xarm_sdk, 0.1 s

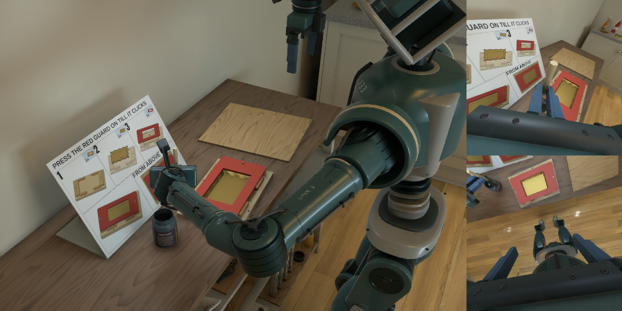R 288 18 499, 0 0 -100, 0 -100 0, 110. L 521 246 229, 48 -76 -44, -85 -53 -1, 10. Base. Camera -108 1074 999, 40 -71 -58, -87 -49 0
right.set_servo_cartesian([287.6, 17.9, 499.1, -180.0, 0.1, 0.0])
right.set_gripper_position(850)
left.set_servo_cartesian([520.5, 245.8, 228.8, -178.2, -64.1, -59.6])
left.set_gripper_position(74)
base.move(0.0, 0.0, 0.0)

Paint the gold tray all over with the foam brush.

right.set_servo_cartesian([287.6, 18.0, 499.3, -180.0, 0.0, 0.0])
left.set_servo_cartesian([511.3, 224.0, 225.4, -178.2, -64.0, -51.9])
left.set_gripper_position(0)
base.move(0.0, -0.1, 0.0)
